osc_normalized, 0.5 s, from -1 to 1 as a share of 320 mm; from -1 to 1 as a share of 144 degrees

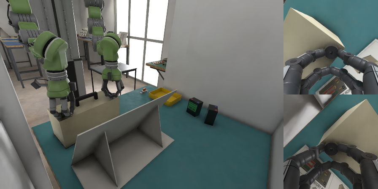R 549 -225 164, 0 0 -100, -77 63 0, 20, tips 19 -17 146, 18 20 146, -18 6 142, -18 -4 142. L 533 11 164, 0 0 -100, 78 62 0, 20, tips 18 19 146, 18 -17 145, -18 -5 141, -18 5 141. Base. Camera 1060 -356 494, -59 67 -45, 72 69 7

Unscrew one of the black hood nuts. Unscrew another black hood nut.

[-0.060, 0.001, 0.001, -0.002, 0.000, 0.441, 0.92, -0.002, -0.004, 0.004, 0.000, 0.006, 0.006, 0.000, 0.007, 0.004, 0.000, -0.003, 0.003, 0.012, 0.060, 0.003, 0.000, 0.000, 0.444, 0.92, 0.002, 0.003, 0.003, 0.000, -0.003, 0.003, 0.000, -0.003, 0.003, 0.000, 0.003, 0.003, 0.000, 0.000, 0.000]
